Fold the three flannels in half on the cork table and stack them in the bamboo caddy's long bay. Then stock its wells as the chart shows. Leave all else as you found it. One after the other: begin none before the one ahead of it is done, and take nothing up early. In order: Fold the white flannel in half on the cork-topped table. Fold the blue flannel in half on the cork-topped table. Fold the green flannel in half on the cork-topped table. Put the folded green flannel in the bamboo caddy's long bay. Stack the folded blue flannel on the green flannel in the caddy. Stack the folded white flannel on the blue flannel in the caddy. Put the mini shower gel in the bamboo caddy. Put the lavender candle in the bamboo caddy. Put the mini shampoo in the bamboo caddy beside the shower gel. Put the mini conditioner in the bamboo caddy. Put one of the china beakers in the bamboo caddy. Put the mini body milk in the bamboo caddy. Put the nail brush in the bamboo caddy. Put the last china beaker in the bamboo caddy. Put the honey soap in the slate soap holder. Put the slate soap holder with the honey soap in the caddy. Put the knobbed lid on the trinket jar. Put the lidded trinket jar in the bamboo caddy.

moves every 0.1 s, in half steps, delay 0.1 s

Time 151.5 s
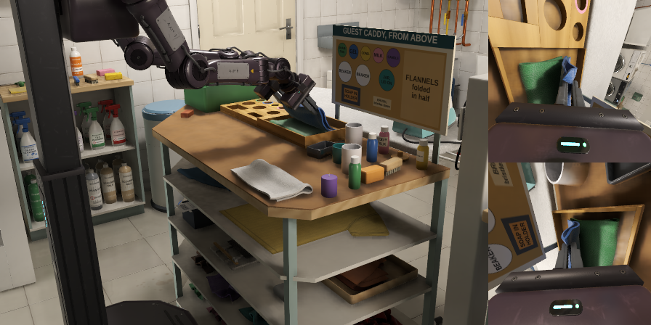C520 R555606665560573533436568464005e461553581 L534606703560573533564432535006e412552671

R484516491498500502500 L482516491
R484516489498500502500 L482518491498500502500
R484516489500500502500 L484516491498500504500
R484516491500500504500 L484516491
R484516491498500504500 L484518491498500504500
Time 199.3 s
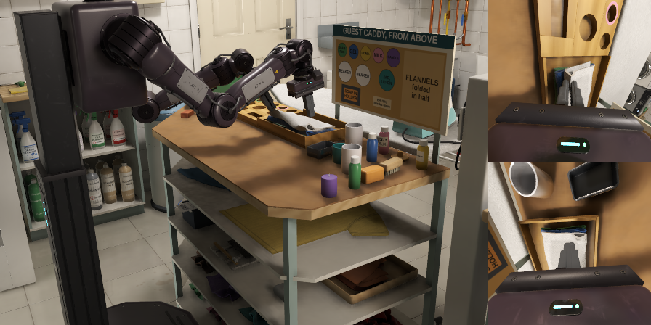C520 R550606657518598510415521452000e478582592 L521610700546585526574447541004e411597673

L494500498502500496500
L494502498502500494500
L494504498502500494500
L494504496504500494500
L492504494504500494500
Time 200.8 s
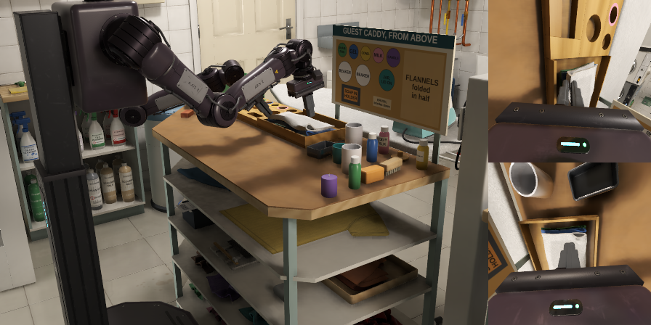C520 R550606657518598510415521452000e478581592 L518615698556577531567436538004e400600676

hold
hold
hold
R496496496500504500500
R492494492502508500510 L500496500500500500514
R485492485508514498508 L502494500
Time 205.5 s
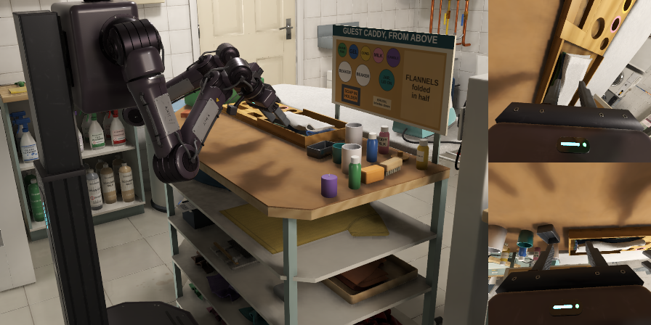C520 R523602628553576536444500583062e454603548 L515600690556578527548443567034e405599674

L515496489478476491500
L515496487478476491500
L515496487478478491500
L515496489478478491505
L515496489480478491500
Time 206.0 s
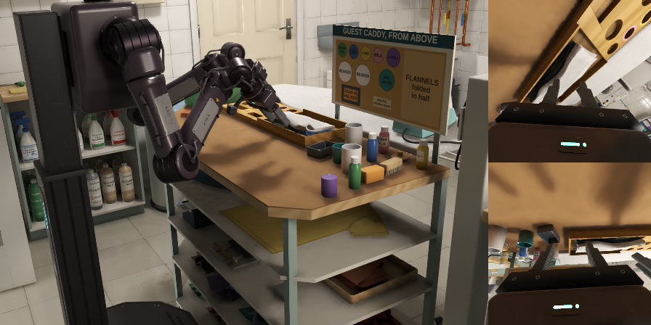C520 R523602627553576536444500583062e454603548 L520599687557579523527456586038e410598670

L515496487480478491500
L517496487478476491500
L517494489478476491504
L515494489478478491500
L515494489478478489500e521492469
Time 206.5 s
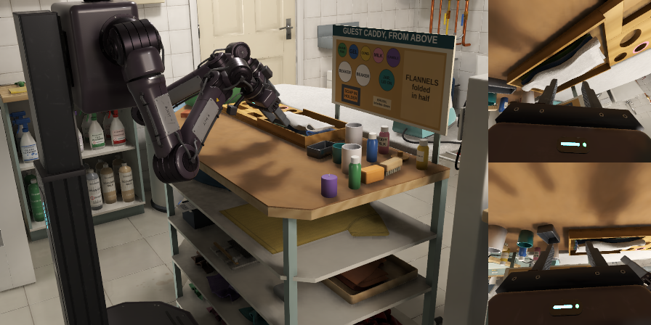C520 R523602627553576536444500583062e454603548 L525598683559578519501475597047e415597664

L515496489478478491500
L515496489480480491500
L508496492488486495500e504498496
L500496498496494498503e495502514
hold
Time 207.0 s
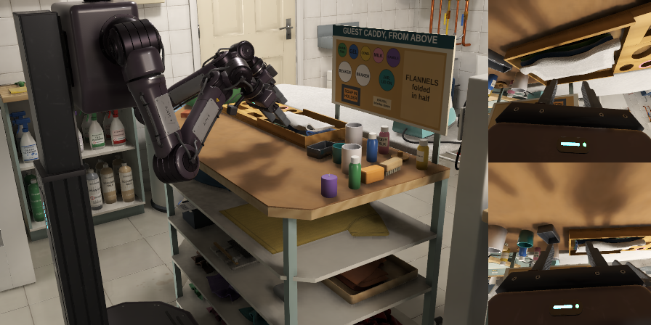C520 R524602627553576536444500583062e454603548 L529597680561577517483492598047e418596661

L496500502500502500504e494502508
L500498496496496498500e496500506
L506498494488488495500e504498496
L508496492488488495500
L506496494492492496500
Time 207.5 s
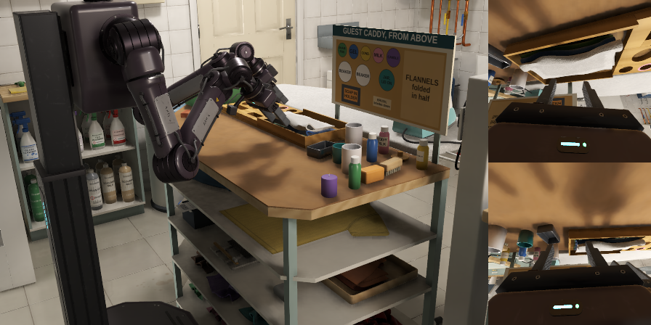C520 R523602627553576536444500583062e454603548 L530597680562577516478497597051e417596662

L502498496496496498500
hold
hold
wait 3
L496498502
hold
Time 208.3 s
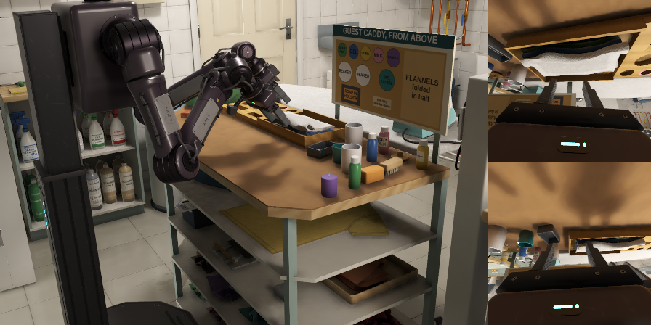C520 R523602627553576536444500583062e454603548 L531597679562577516475500597051e418596662

hold
hold
B499496500
B497488500
B495478500
B493469500
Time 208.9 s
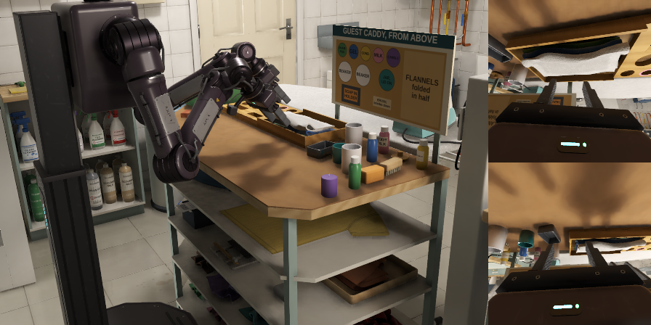C520 R524602625553577536444501583062e456603543 L531597678562577516475500597051e419596657

B491460499
B489453499
B487447500
B486443500
B486440500
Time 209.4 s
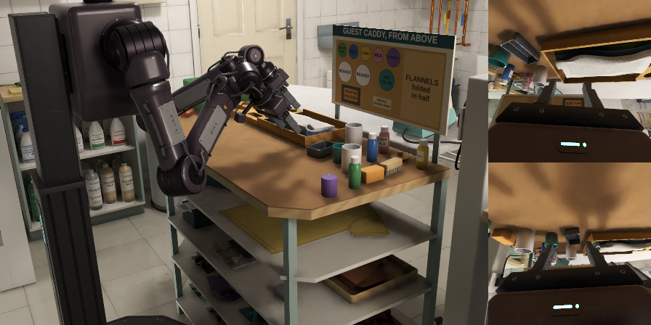C520 R531602600553576536444501583062e463603516 L539597652562577516476500597051e426596631

B486439500
B486441500
B487444499
B488447500
B489453500
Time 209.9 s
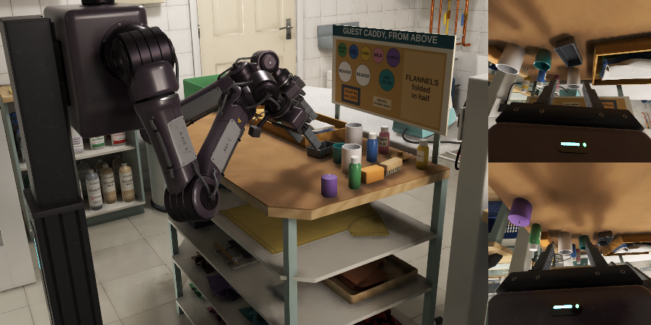C520 R541602567553576536444500583062e472603485 L548597619562577516476500597051e436596599

B491461500
B493469499
B495478500
B497488500
hold
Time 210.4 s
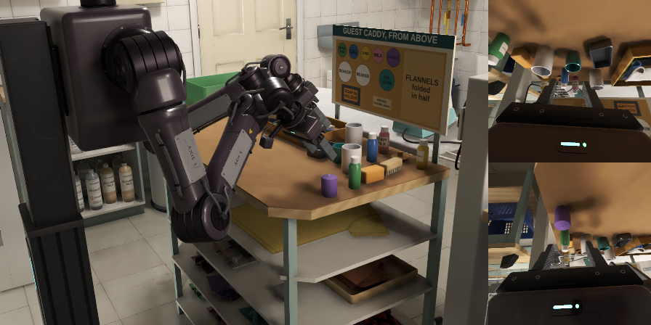C520 R546602550553576536444500583062e477603470 L553597602562577516476500597051e440596585

hold
R496498502
hold
hold
hold
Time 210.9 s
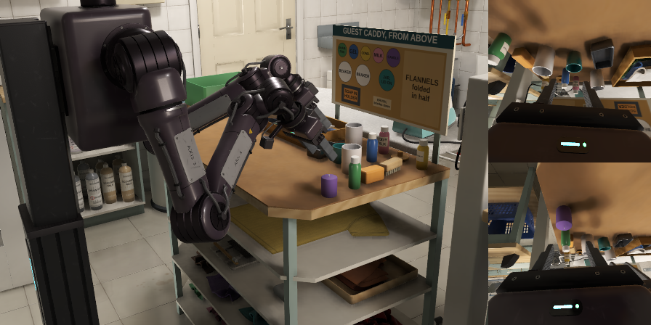C520 R546602550554576536444501583062e476603470 L553597602562577516476500597051e440596584

hold
hold
R498502500 L504500502
R498508498 L514504503
R500518496 L532508505
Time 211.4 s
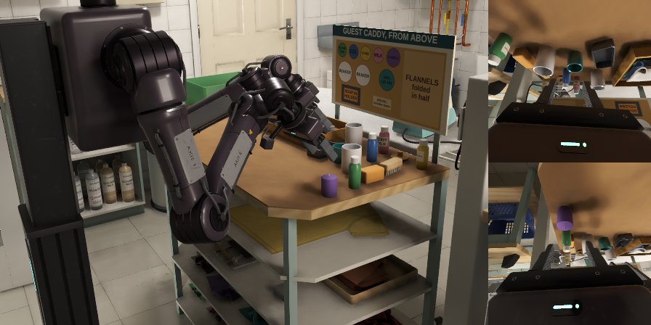C520 R546603549554576536444500583062e474604470 L555597602562577516476500597051e441595583

R502526494 L546512508
R504532494 L556514508e540472500
R504534496500498500500 L564516511e544466508
R506534500 L567518513e548460510
R510534504500500500500 L565518513
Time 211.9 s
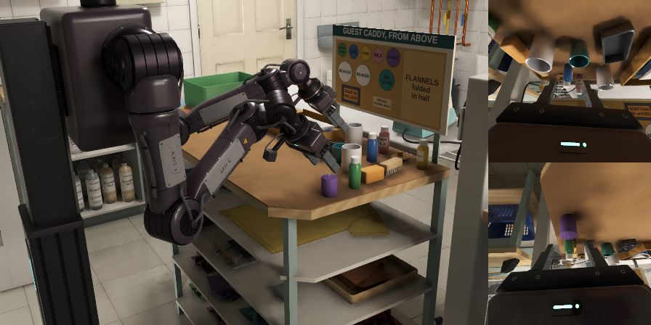C520 R547610548553577536443500582062e460606478 L568601604562577516476500597051e449589583

R510530506 L562518511
R510526506 L554520508e542452512
R508520506e487496519 L542522506500498498500e533458515
R506516506e496498510 L530524509
R504512504e500500504 L522526507
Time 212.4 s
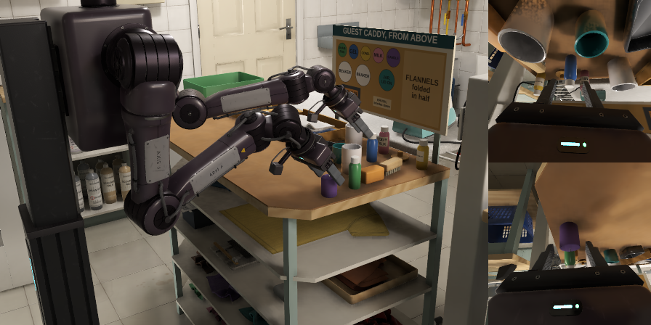C520 R551619550553577536443500582062e450605488 L585608607562577516475500597051e462576586

R502508502e502500502 L516528505
R500504500e504500498 L512526505
Re506500498 L512524503
R498500502 L510520502
L506514502
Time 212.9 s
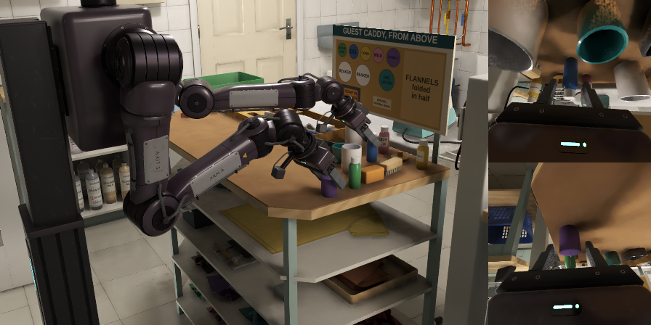C520 R552621550553577536443500582062e450605487 L590616608562577516475500597051e466570586

R498498500 L502510502
L500508502
hold
L498500500
L496500500
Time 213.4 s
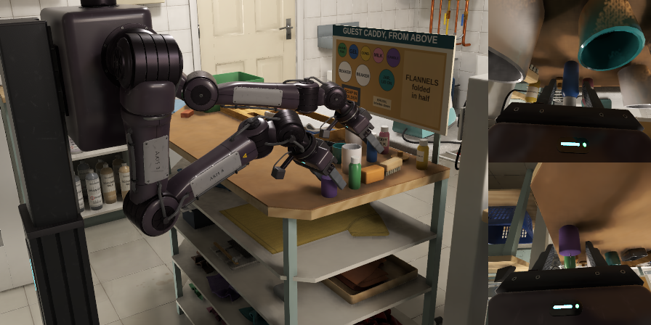C520 R552621550553577536443500582062e450605487 L592619608562577516475500597051e468566587

hold
hold
hold
hold
R498498502 L492496502
hold
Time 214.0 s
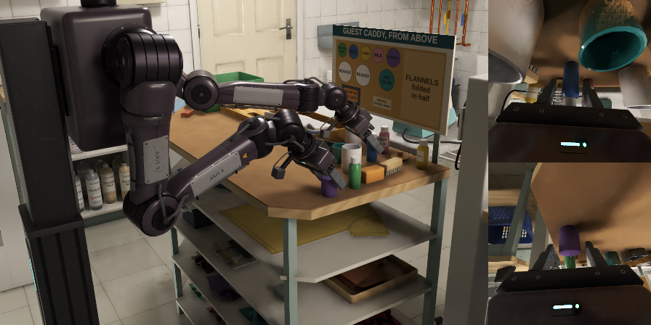C520 R552621550553577536443500582062e450605487 L592619609562577516475500597051e468567587

hold
hold
R498498498500500500497 L494498498500500500497
hold
hold
R498498500500500500497 L496496500
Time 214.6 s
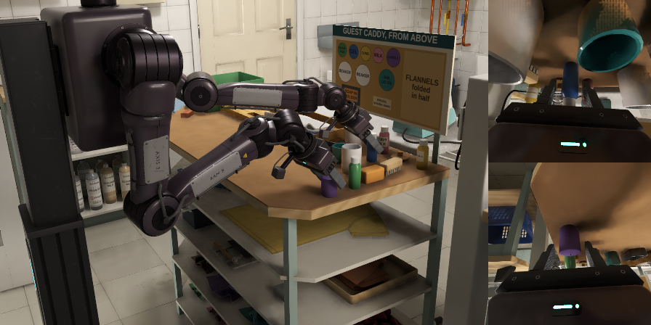C520 R552621550553577536443500582059e450605487 L592619609562577516475500597048e468567587

L496496500500500500497
R498498500500500500497
L496498498500500500497
R498498500500500500497
L494496500500500500497
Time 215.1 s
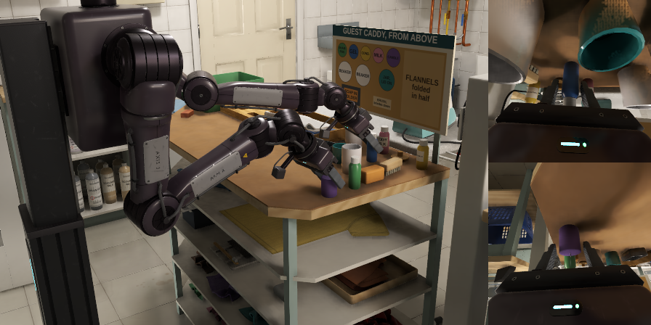C520 R552621550553577536443500582050e450605487 L592619608562577516475500597042e468567587

R498500500500500500497
L494498500500500500497
R496498500500500498497
L496498500500500500497
R498498500500500500497
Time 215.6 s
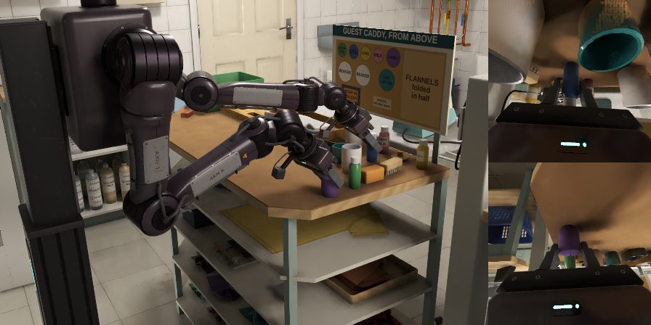C520 R552621550553577536443500582044e449605487 L592619608562577516475500597033e468567587

L496496500500500498497
R498498500500500500497
L494498500500500500497
R498498500500500500497
L494498500500500500497
R498498500500500500497
L494498500500500500497
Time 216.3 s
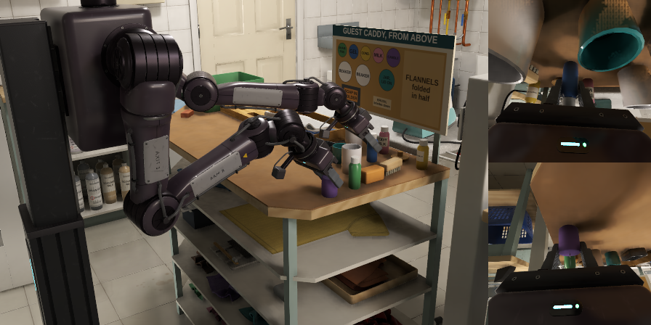C520 R552621550553577536443500582039e450605488 L592619608562577516475500597030e468567587

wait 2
R498496500 L496494500
R498492500 L496492500
R498488500 L496486500
R496482500 L494480500
R498476500 L492474500
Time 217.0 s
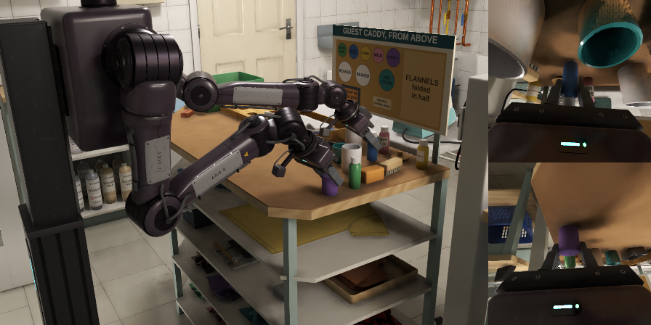C520 R552619550553577536443500582039e452606486 L592617609562577516475500597030e467568587

R500470500 L494468500
R500462502 L494462500
R500458504 L492456498
R502452504 L490452498
R504450506 L488450499
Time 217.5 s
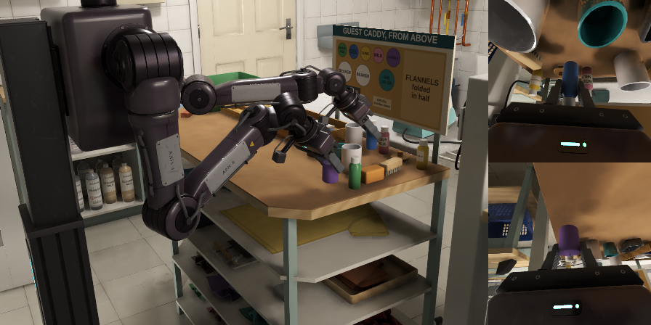C520 R553609551553577536443500582039e464606481 L591607608562577516475500597030e466570587

R506452510 L486452503
R509456514 L482454509500496500500
R517460523 L473460517500492500500
R521466531500498500500 L465466524500490500500
R524470537500496500500 L459472532500486500500
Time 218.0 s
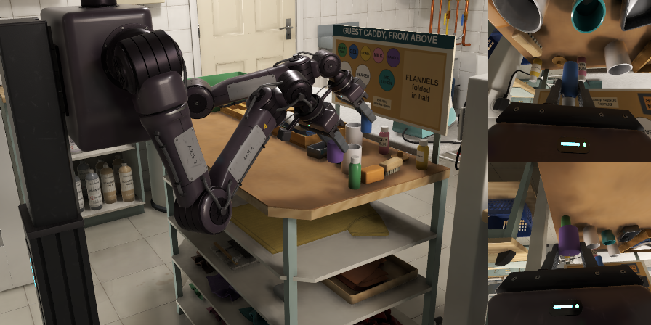C520 R556598555553577537443500582039e476604481 L586596611561577519471500596030e465572588

R528474539500496498500 L456476538500484500500
R530478541500496498500 L454484548500482500500
R532482543 L452490552500482500500
R534486546500498500500 L456494550500484500500
R536492548 L460498544500486500500
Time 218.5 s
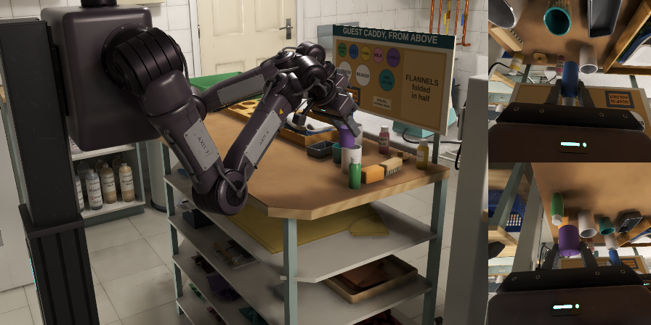C520 R567593568551577538440500580039e485599496 L573592624557577529455500590030e457579594

R536496548 L471498533500490500500
R538498548502498498500 L483500519500494500500
R540500548 L492498508
R538500548
R536500544
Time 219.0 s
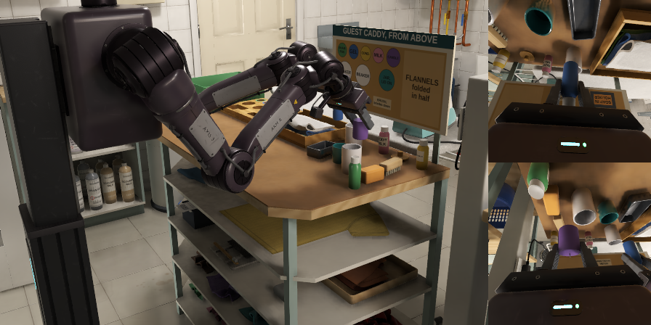C520 R578593582551577539439500580039e489591510 L569592630556577531451500587030e455581596

R530500535500500500500
R519498525500498500500
R509496514
R502498504
R500498498
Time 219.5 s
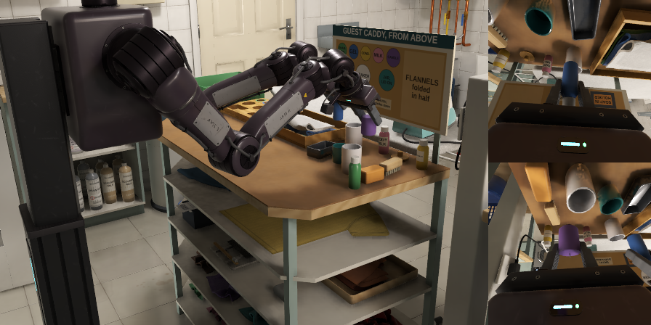C520 R583593588550577539439500579039e491587516 L569592630556577531451500587030e455581596

hold
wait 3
R498496496 L500496498
hold
hold
hold
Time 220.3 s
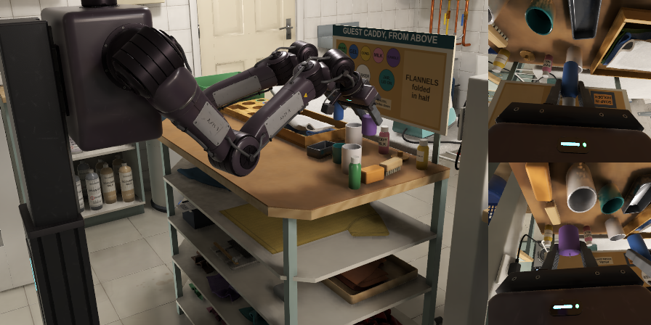C520 R583593588551577539439500579039e491587516 L570592629556577531451500587030e455581596

hold
hold
R498498498e508500492
Re513502485
L498498498
hold
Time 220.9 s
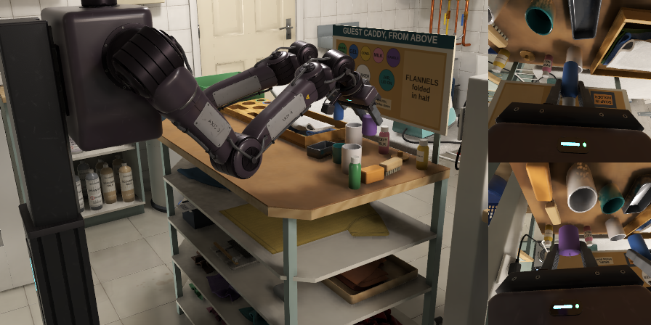C520 R584593588551577539439500579039e493587513 L570592629556577531451500587030e455581596

hold
hold
B500501500
B501506500
B502513500
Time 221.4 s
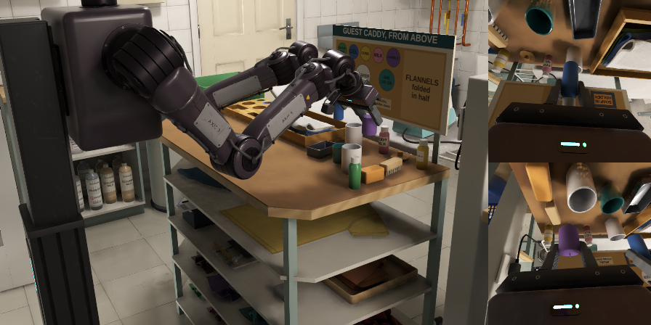C520 R583593588551577540439500579039e492587514 L570592630556577532451500587030e455581597

B502520500
B503526500
B504532500
B505538499
B505544499
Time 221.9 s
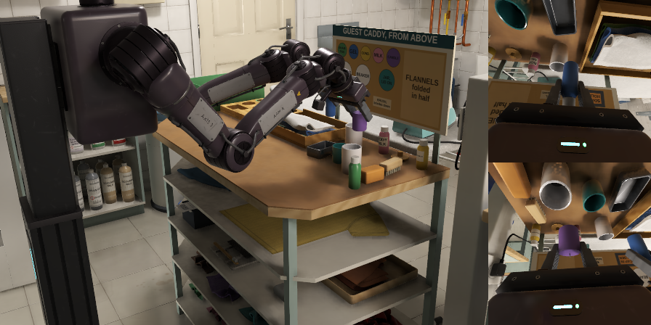C520 R578593601551577539439500579039e488587525 L565592642556577532451500587030e451581607

B506549499
B507553500
R496498502 L496498502 B507557500
B507561500
B508564499
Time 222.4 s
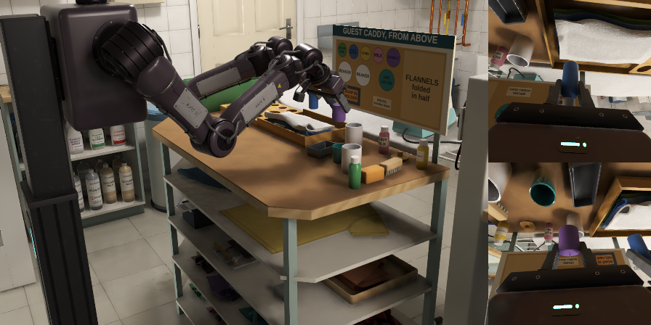C520 R566593631551577539439500579039e475587557 L553592672556577531451500587030e438581639

B509565499
B509566499
B508567500
B508567500
B508567499
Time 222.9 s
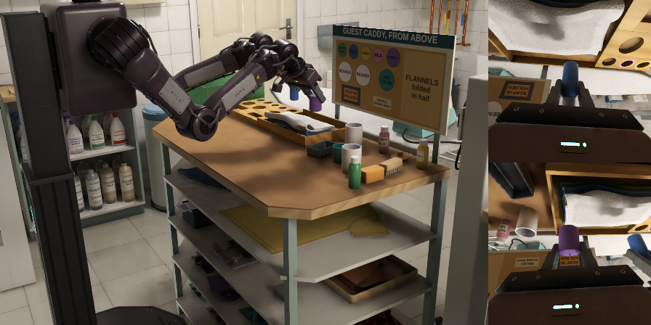C520 R553593665551577539439500579039e461587591 L539592707556577531451500587030e424581674

B508565499
B508563499
B507560500
B507557499
B507552499
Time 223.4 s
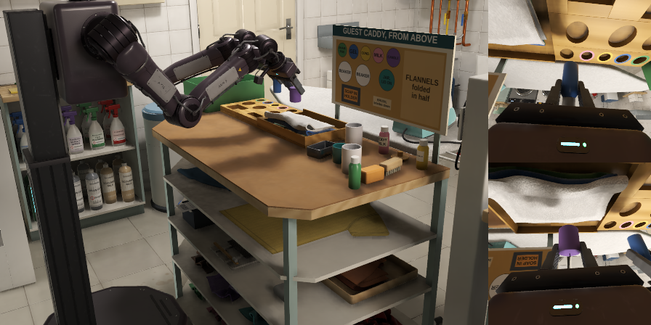C520 R541593694551577539439500580039e451587617 L528592736556577531451500587030e414581700

B506548500
B505543500
B504537499
B504531499
B503525500
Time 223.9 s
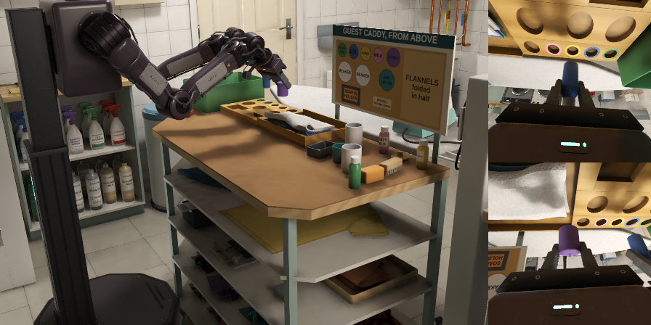C520 R532593716551577539440500580039e441587641 L519592758556577531452500588030e405581724

B502518500
B502511500
B501505500
hold
hold
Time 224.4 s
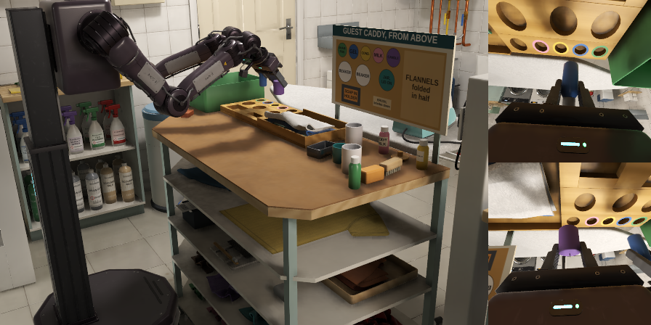C520 R530593723551577539440500580039e438587649 L517592764556577531452500588030e402581732

hold
hold
hold
R502502504 L500502504
R506506508500500500497 L502510508
